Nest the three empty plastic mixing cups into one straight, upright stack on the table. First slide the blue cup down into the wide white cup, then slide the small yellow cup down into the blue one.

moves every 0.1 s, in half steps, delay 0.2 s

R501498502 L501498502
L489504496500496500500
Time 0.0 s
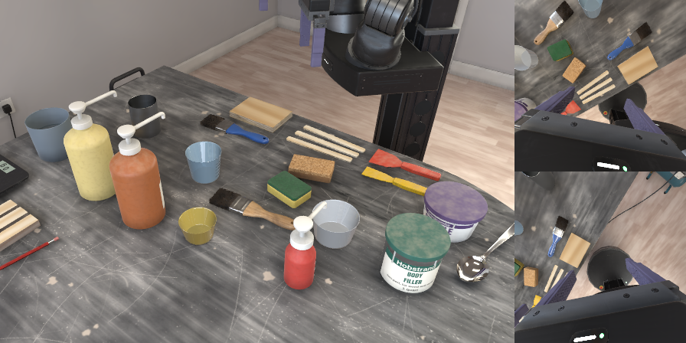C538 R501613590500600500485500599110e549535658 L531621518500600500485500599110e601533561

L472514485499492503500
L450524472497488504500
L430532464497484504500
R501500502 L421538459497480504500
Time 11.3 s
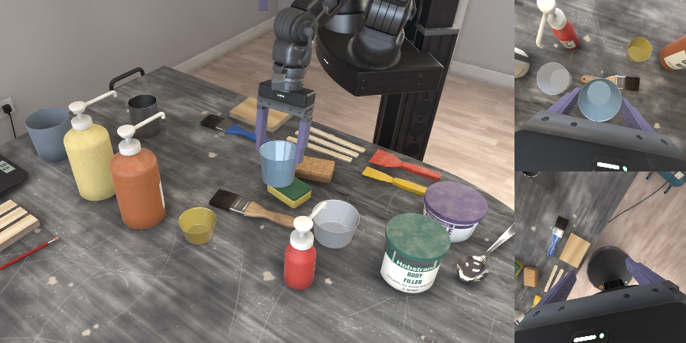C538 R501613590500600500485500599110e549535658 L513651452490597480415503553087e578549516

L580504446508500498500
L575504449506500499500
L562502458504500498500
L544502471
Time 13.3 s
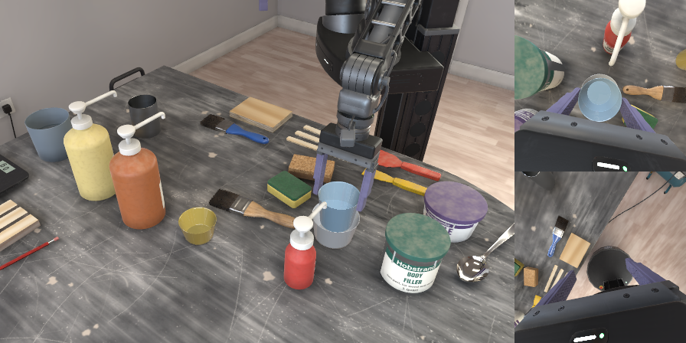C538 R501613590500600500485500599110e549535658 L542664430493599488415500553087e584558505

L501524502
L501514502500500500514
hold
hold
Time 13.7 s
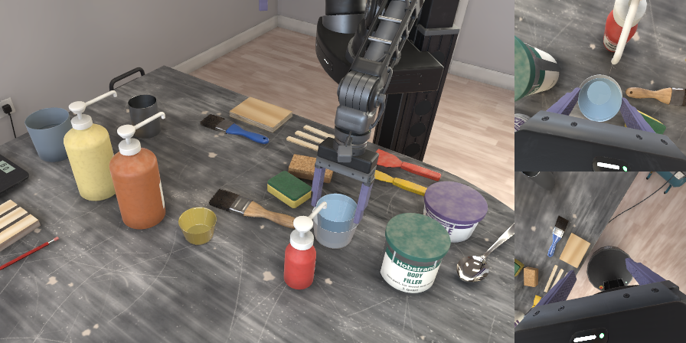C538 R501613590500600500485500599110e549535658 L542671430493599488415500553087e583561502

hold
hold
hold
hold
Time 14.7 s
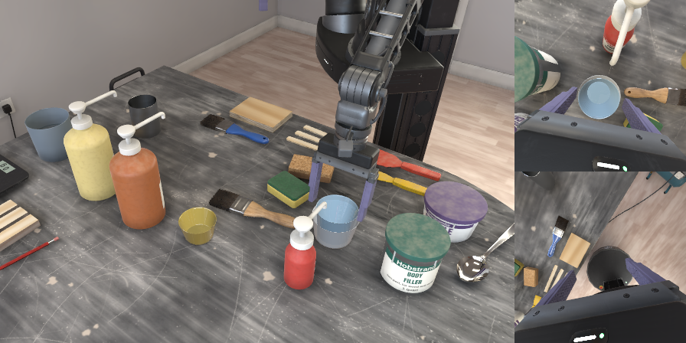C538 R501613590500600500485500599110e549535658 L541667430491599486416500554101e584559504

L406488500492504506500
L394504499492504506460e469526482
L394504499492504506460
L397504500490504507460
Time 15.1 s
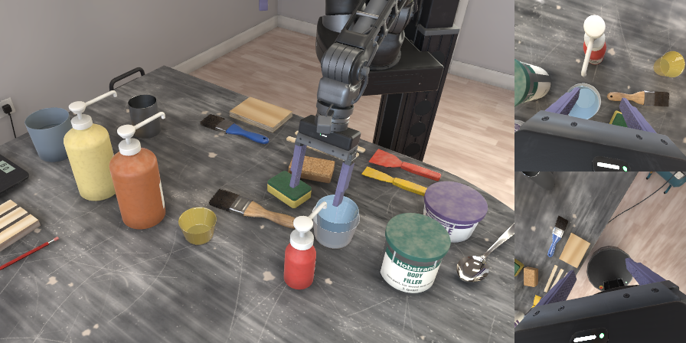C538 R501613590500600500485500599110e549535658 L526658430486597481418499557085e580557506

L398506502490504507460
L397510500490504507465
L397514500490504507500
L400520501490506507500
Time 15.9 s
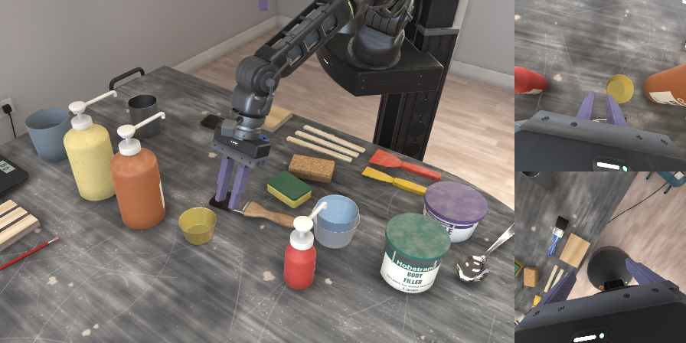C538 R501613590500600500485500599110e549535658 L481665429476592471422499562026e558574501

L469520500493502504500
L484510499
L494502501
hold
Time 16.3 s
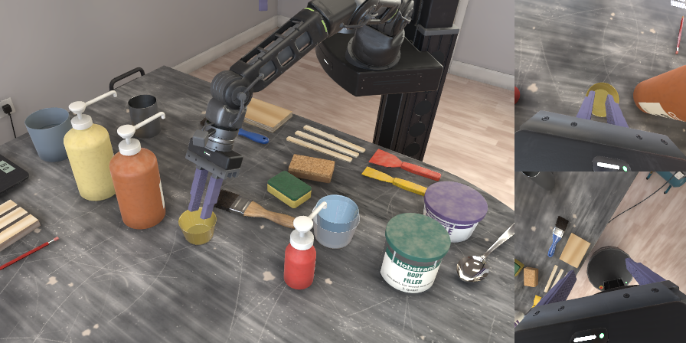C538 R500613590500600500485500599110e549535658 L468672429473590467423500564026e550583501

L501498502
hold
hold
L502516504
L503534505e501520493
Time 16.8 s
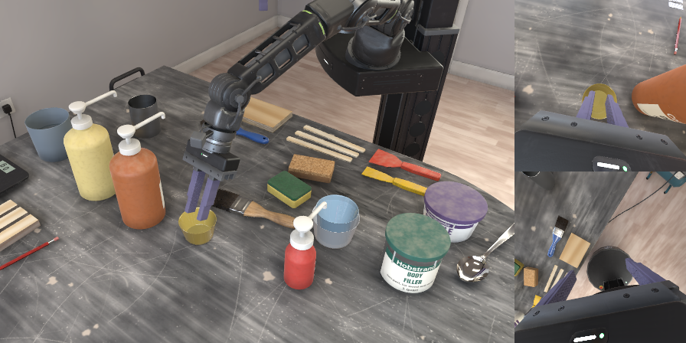C538 R501613590500600500485500599110e549535658 L466673429472590466423500564026e549583501

L503534505
L502522504
L500512504
L499504503
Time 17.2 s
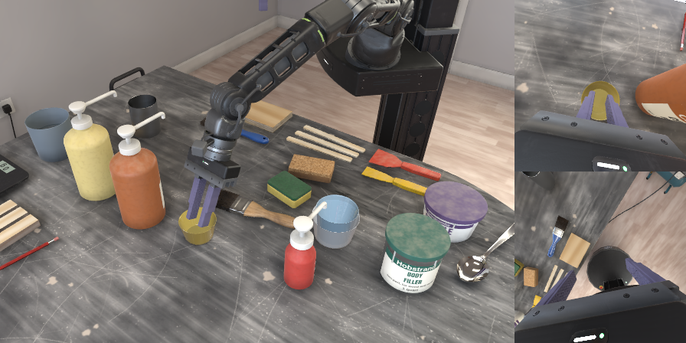C538 R501613590500600500485500599110e549535658 L467678429472590466423500564026e549586500

L501500502
hold
hold
hold
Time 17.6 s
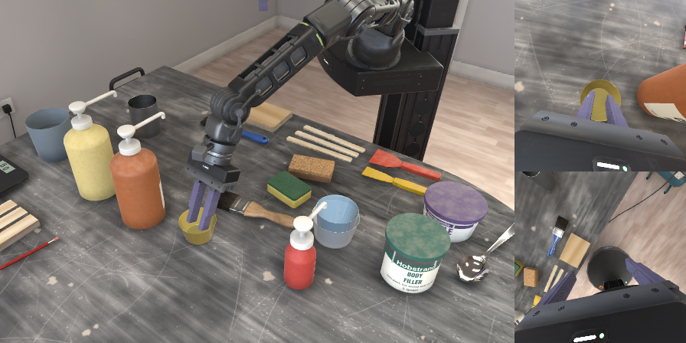C538 R501613590500600500485500599110e549535658 L467681429472590466423500564026e548588500

L502498504500500500525
L502500504
L501500502
hold
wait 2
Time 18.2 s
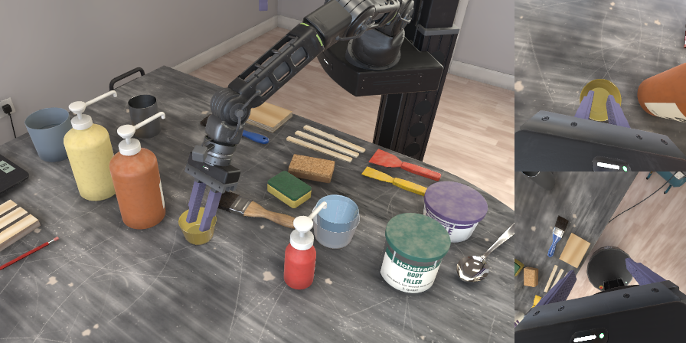C538 R501613590500600500485500599110e549535658 L467681429472590466423500564034e548588500

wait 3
L501494502
L501474502
L504448503500498500500
L506422504500494500500
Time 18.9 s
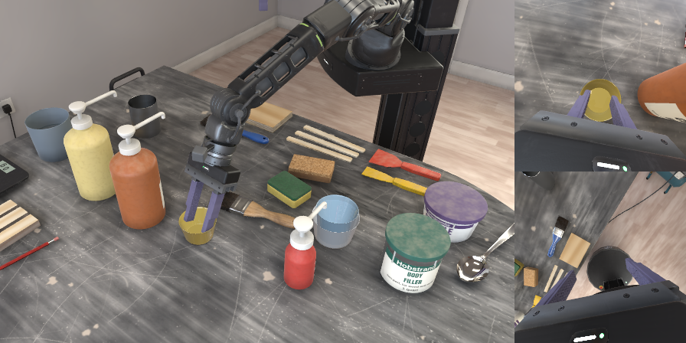C538 R501613590500600500485500599110e549535658 L467681429472590466423500564045e548588500

L513408509500494500500
L536412518500494500500
L563428527500492500500
L583456536500492500500
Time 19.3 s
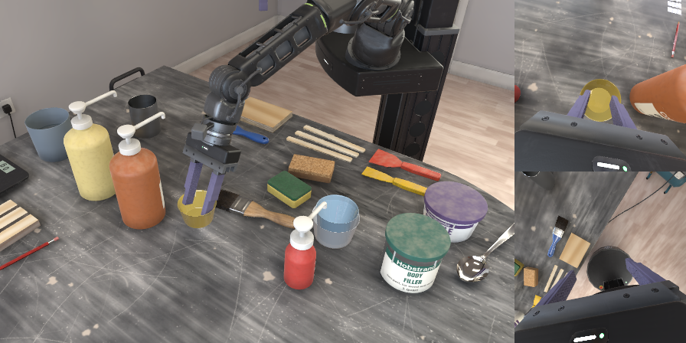C538 R501613590500600500485500599110e549535658 L468666430473590465421500562045e551579502

L595482542502492499500
L598496543502492499500
L600500539502494499500
L603502531502494499500
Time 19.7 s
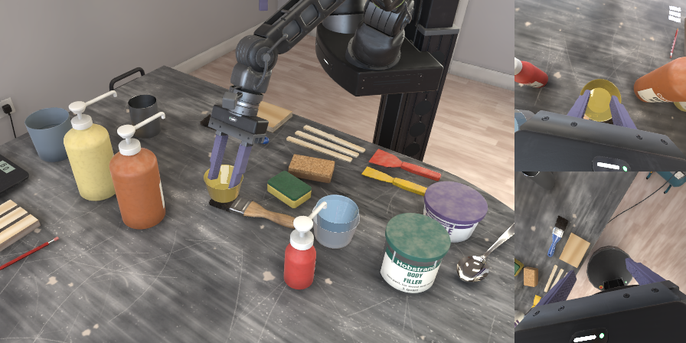C538 R501613590500600500485500599110e549535658 L484656437474590463418500557045e563560508

L606502518502492499500
L607500504502492499500
L606500489500494500500
L602500476500494500500
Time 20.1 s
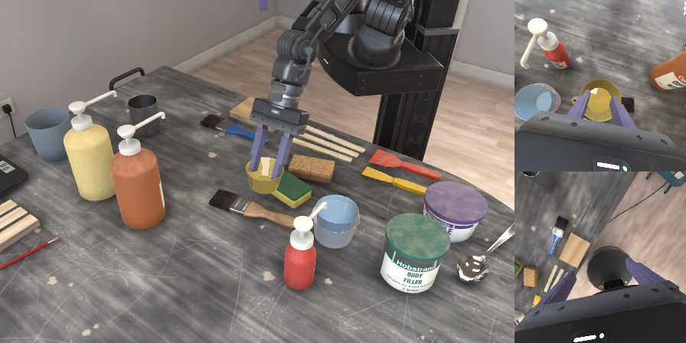C538 R501613590500600500485500599110e549535658 L506656443476590462415500553045e575549516

L597500465502494499500
L588500456502494499500
L576500455499494498500
L557498467499496498500
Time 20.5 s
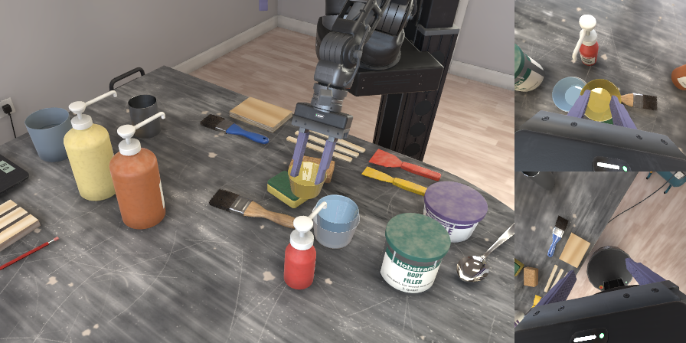C538 R501613590500600500485500599110e549535658 L528657438478590462413499549045e583545520

L537498479500496500500
L520498490
L509498496
hold
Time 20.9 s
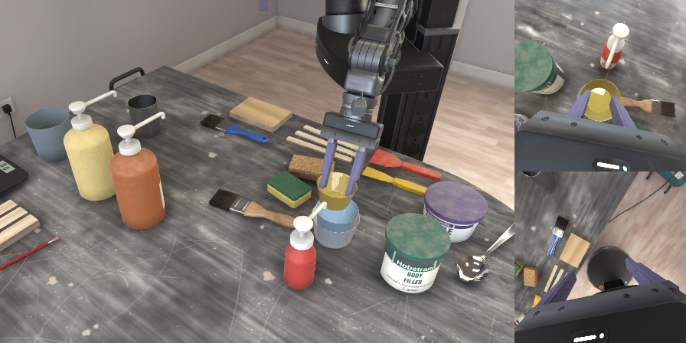C538 R501613590500600500485500599110e549535658 L541657430480590461411500546045e586546518

hold
L502498504
hold
hold
hold
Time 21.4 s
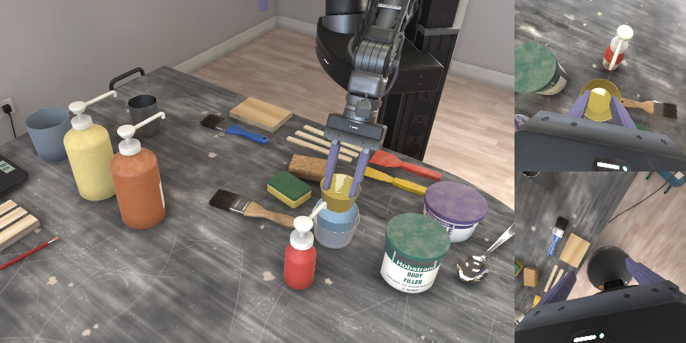C538 R501613590500600500485500599110e549535658 L542657430480590461411500545045e586546518

L501520502
L501542502e502518477
L504552503
L505552502
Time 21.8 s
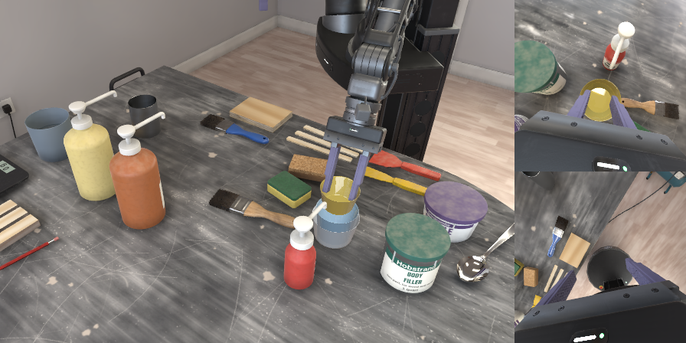C538 R501613590500600500485500599110e549535658 L542660430480590461411500545045e585547517

L501540502
L501526502
L502512504
hold
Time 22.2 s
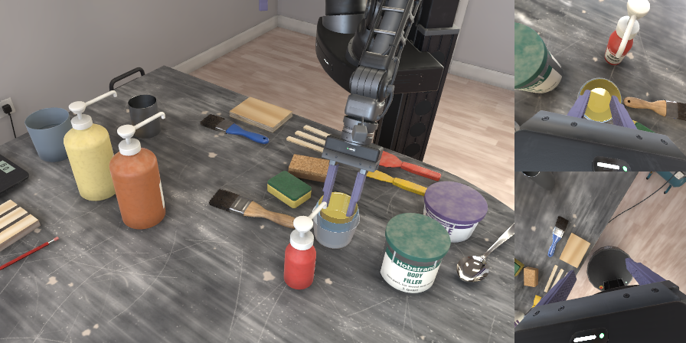C538 R501613590500600500485500599110e549535658 L542671430480590461411500545045e585551512

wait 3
L501498502
L500502500
L500504500
L503504501
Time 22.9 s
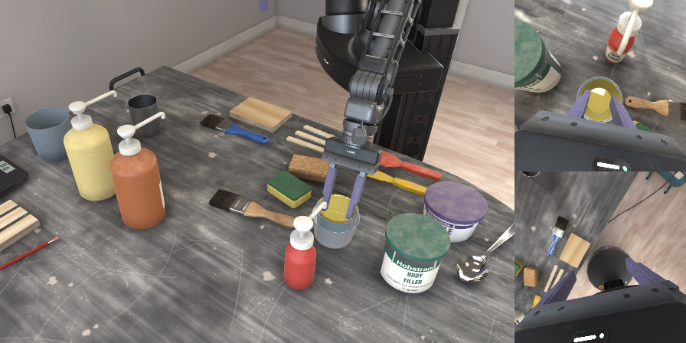C538 R501613590500600500485500599110e549535658 L542672430480590461411500545045e584552511

L504504503
L502504504
L501504502
L501506502
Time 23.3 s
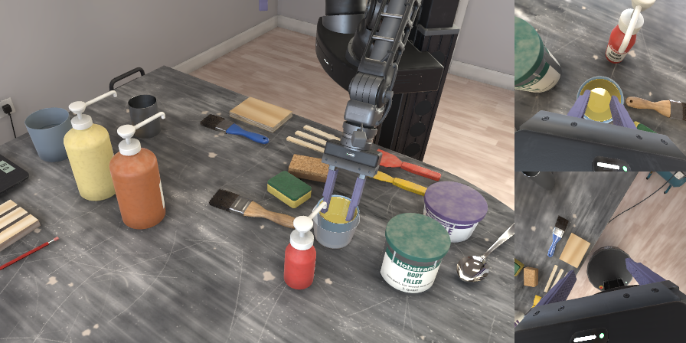C538 R501613590500600500485500599110e549535658 L542673430480590461411500545045e584553510

L501508502
L501498502
hold
hold
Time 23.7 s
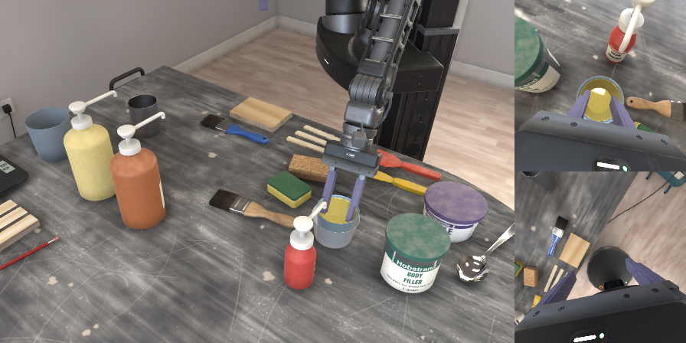C538 R501613590500600500485500599110e549535658 L542674430480590460411500545045e584553510

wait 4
L501498502500500500490
L501498502500500500490
L501498502500500500490
L501498502500500500490
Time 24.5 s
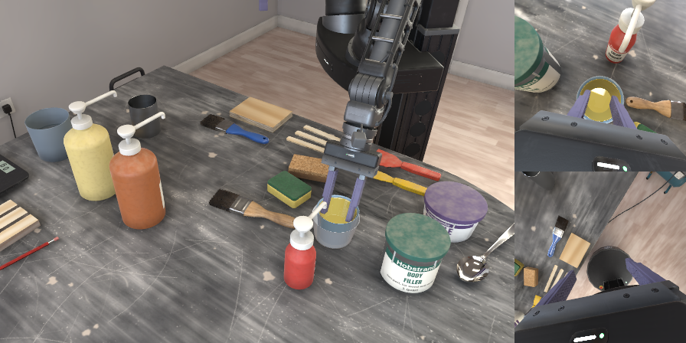C538 R501613590500600500485500599110e549535658 L542674430480590461411500545045e584553510

L501496502500500500493
hold
hold
hold
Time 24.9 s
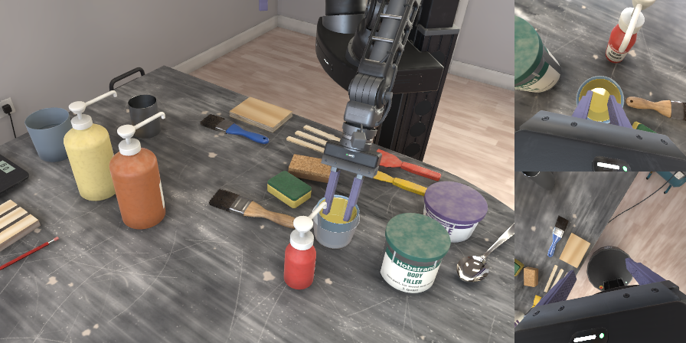C538 R501613590500600500485500599110e549535658 L542674430480590461411500545035e584553510

L501494502
L501476502
L502452504500500500540
L502428504500500500540
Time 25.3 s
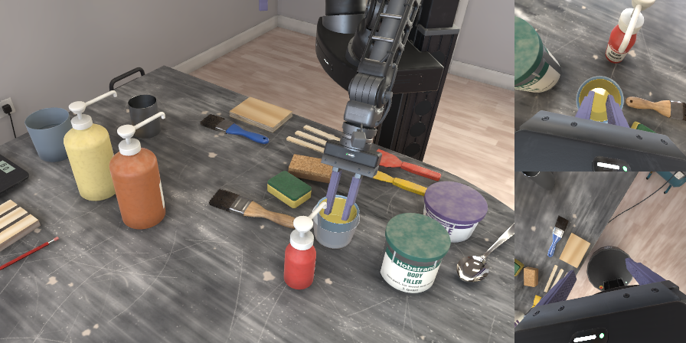C538 R501613590500600500485500599110e549535658 L542673430480590461411500545028e584553510

L504414507500500500540
L509416527500500500540
L517426547500500500540
L521444563500502500540
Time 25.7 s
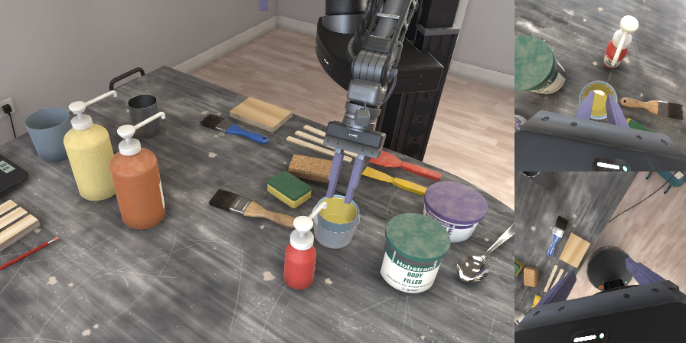C538 R501613590500600500485500599110e549535658 L542659430480590461411500545030e586547517

L523462564500500500540
L519476551500500500540
L513486534502500499540
L507494519502500499535
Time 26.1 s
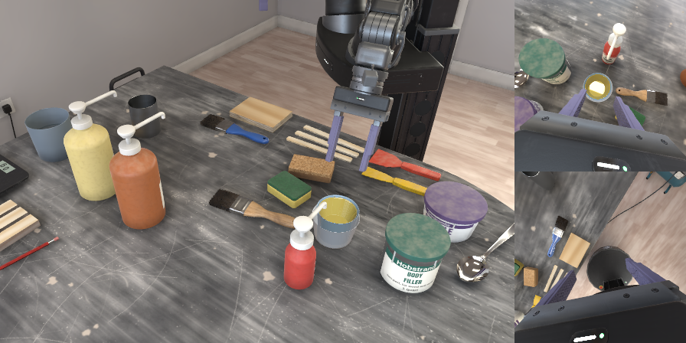C538 R501613590500600500485500599110e549535658 L546647442480589460411500545066e589538533

hold
hold
hold
hold
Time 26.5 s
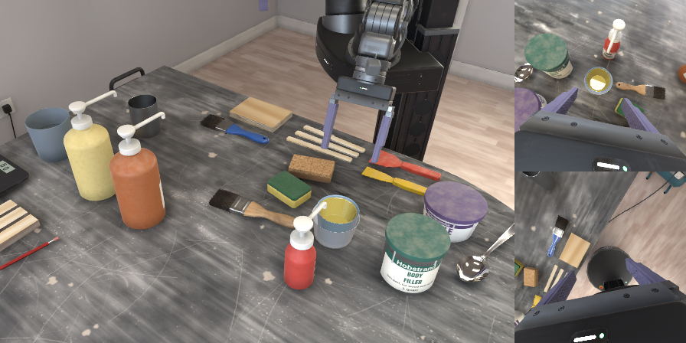C538 R501613590500600500485500599110e549535658 L548645446480590460411500545102e590536537

hold
hold
hold
hold
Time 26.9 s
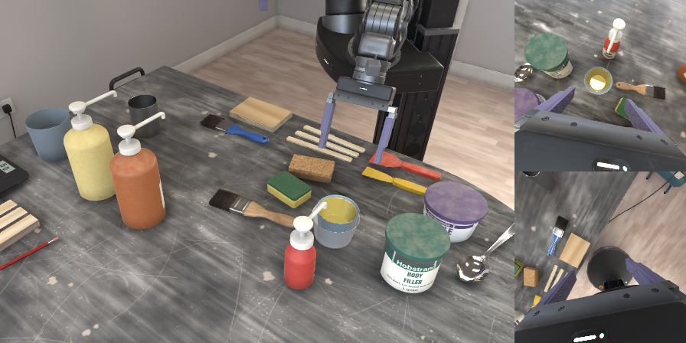C538 R501613590500600500485500599110e549535658 L548645446480590461411500545110e590536537

hold
hold
hold
hold
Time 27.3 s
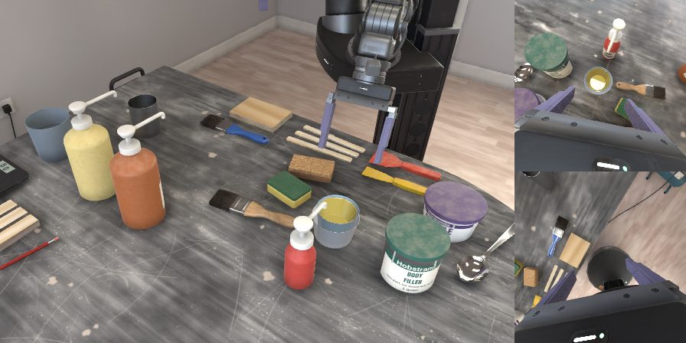C538 R501613590500600500485500599110e549535658 L548645446480590461411500545110e590536537

done
